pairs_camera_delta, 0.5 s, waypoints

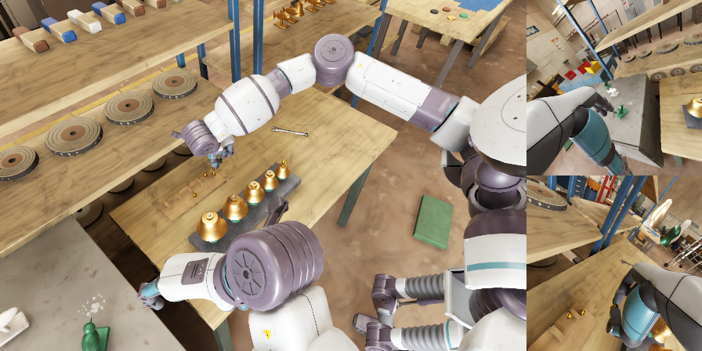R -149 -52 1166, -3 63 77, 52 -65 55, 0, tips 24 42 133, 27 70 136, 9 56 78. L -106 207 545, -3 63 78, 99 9 -4, 119, tips 21 14 152, 30 -130 154, 6 -130 154. Base. Camera 992, 3 -64 -77

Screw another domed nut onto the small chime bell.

R: position x=+56 y=-16 z=-41 rotation rx=+0.9 ry=-23.0 rz=-28.0 thumb thumb_x=+1 thumb_y=+9 thumb_z=-4 index index_x=+2 index_y=-9 index_z=-5 middle middle_x=+0 middle_y=+0 middle_z=+0 | L: position x=+0 y=+0 z=+0 rotation rx=-0.1 ry=+0.0 rz=+0.0 | base forward=+0 left=+0 turn_left=+0.0
